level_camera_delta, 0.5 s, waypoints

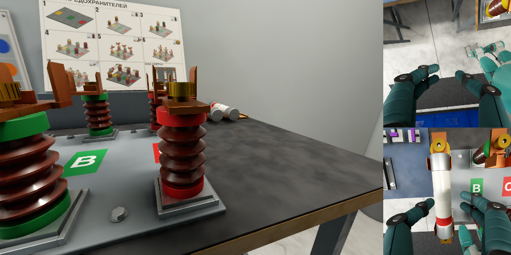R -315 -52 201, -4 99 16, 96 -1 30, 47, tips 0 -32 145, 12 32 146, -12 32 146. L -440 -98 -123, 0 100 -1, 99 0 11, 29, tips 0 24 146, 12 -22 146, -12 -23 147. Base. Camera 142, 0 29 96, 100 0 0

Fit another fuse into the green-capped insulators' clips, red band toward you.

R624495624511492501503t500498501i500501500m500500500 L500500500500500500499t500500500i500500500m500500500 B500500500
